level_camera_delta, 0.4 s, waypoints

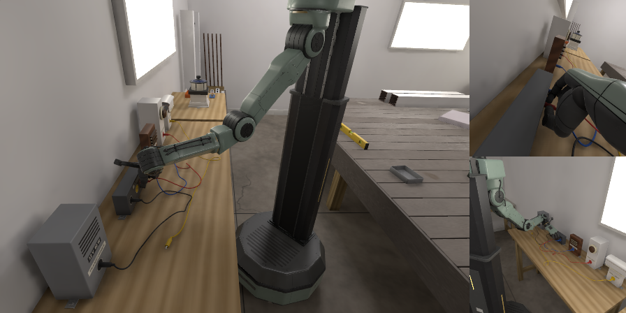R -343 588 814, -34 93 13, 0 -13 99, 0, tips 19 44 128, 25 67 132, 8 54 76, -13 51 68. Base. Camera 627, 2 49 87, 100 -4 0

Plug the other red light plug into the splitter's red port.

R501501498500500500500t507525483i506473480m500500500r500500500 B500500500
